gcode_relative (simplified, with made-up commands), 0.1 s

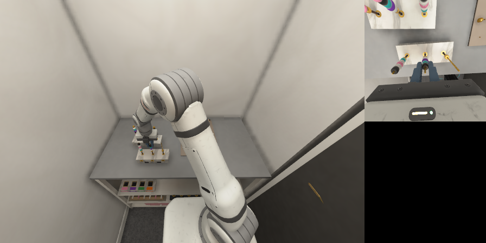R 453 331 998, 1 0 -100, 0 -100 0, 15. Base. Camera 6 148 1617, 72 -2 -69, -3 -100 0

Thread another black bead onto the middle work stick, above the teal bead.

G91 G1 X0.0 Y0.0 Z0.0 A0.0 B0.0 C0.0 S30.3
